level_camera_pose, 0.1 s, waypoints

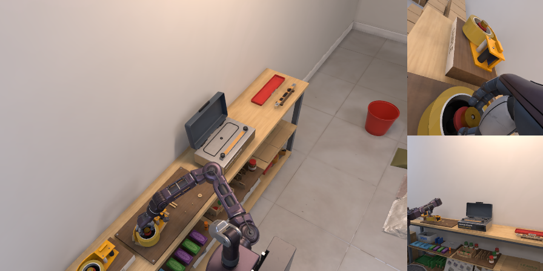R -318 1527 866, 0 100 1, -91 0 -41, 33, tips 13 17 105, 20 62 105, 5 62 105, -8 34 55, -17 32 50. Base. Camera 2390, -2 72 70, 100 3 0
R421882467500600501409500459033t500500500i500500500m500500500r500500500l500500500 B500500500

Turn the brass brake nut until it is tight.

R421882467500600501464501407033
